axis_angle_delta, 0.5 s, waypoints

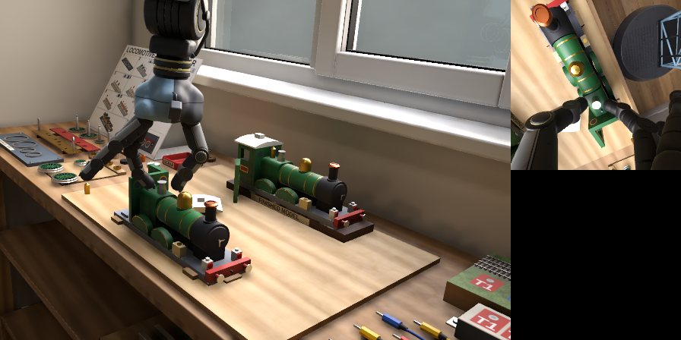R 523 37 113, -6 1 -100, -95 29 7, 27, tips 0 -26 176, 30 122 159, 0 24 178, -30 119 162. Camera 260 -745 397, 47 83 -30, 88 -47 7

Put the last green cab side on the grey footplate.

position: 7.0 3.5 3.5; rotation: 0.82 -0.29 -0.49 9.0; gripper: 1.8; thumb: 0.0 0.4 -0.1; index: 0.0 0.2 -0.3; middle: 0.0 -0.6 -0.1; ring: 0.0 0.5 -0.5
